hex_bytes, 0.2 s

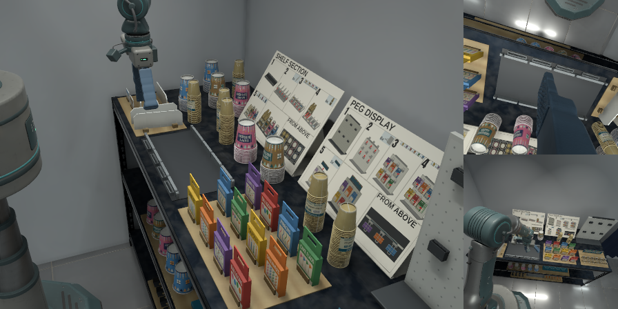R -231 475 1102, 0 100 0, -38 0 92, 90. Base. Camera 746, 1 51 86, 100 -2 0

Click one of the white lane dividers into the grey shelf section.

7E18AF8047FB80481D71C800800800
